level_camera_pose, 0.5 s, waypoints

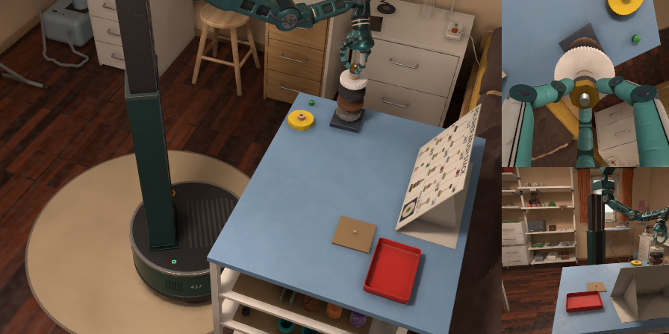R 390 1295 1818, -1 100 0, -17 0 98, 31, tips 0 -25 152, 21 12 152, -20 12 151. Base. Camera 1545, 1 70 71, 100 -1 0
R597824705499600500483500598031t500500500i500500500m500500500 B500500500

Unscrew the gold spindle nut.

R598824705500600500406500533015t500516492i479487489m519489489
